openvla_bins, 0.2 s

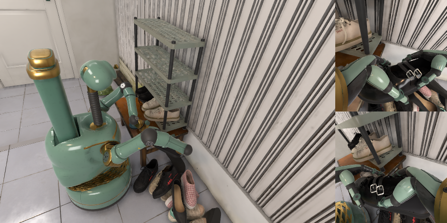R -3 189 1012, -80 22 56, 52 -21 83, 59, tips 13 3 105, 17 74 105, 3 74 105. L -44 173 1035, 48 88 -6, -51 22 -83, 81, tips 13 12 103, 18 -90 104, 3 -90 105. Camera 1150, 9 -78 -62

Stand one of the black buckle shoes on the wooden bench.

128 128 128 128 128 128 140 128 128 128 128 128 128 128 128 128 128 128 128 128 128 128 253 128 126 128 128 131 129 128 130 128
